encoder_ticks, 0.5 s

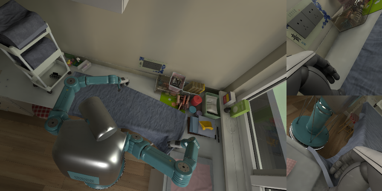R joints 61 128 -81 106 137 -66 -121, 212 -561 788, -3 -20 -98, 13 97 -21, 32, tips 15 23 125, 21 70 126, 4 70 125. L joints 104 13 -91 81 61 -53 42, 644 -55 810, 7 -6 -100, -80 59 -9, 22, tips 16 -29 123, 21 -65 125, 4 -68 125. Torso joints 134. Camera -25 -189 1928, 48 -4 -88, 19 -97 15
2742,3501,1124,3253,3612,1294,666,32,15,23,125,21,70,126,4,70,125,3232,2191,1010,2969,2739,1444,2522,22,16,-29,123,21,-65,125,4,-68,125,134

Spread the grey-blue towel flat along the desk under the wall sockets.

2742,3502,1124,3253,3613,1293,665,32,15,23,125,21,70,126,4,70,125,3201,2007,1013,2854,2652,1502,2557,15,15,-34,123,21,-60,124,4,-64,125,133
